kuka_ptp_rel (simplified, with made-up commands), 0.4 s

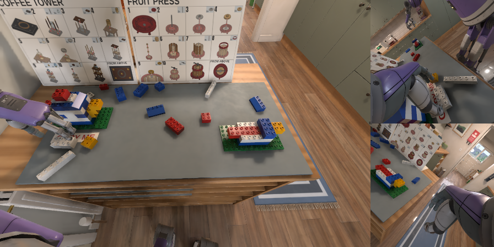R joints 121 93 -88 110 100 -59 -13, 448 -384 161, 0 0 -100, 88 48 0, 40, tips 15 19 124, 23 74 125, 6 75 125, -10 40 66. L joints 118 112 -102 105 125 -77 -91, 266 450 67, 1 -1 -100, -25 97 -1, 73, tips 15 -3 124, 24 -91 125, 6 -91 125, -10 -40 67. Torso joints 422. Base. Head 15 55. Camera 159 19 432, 55 15 -82, 26 -96 0

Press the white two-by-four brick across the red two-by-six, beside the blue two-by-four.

R: PTP_REL {A1 0.00, A2 0.03, A3 0.02, A4 0.06, A5 -0.02, A6 -0.01, A7 0.03}
R: GRIP(40.4)
L: PTP_REL {A1 -0.35, A2 -0.37, A3 -1.85, A4 -1.04, A5 0.34, A6 1.09, A7 -2.22}
L: GRIP(73.3)
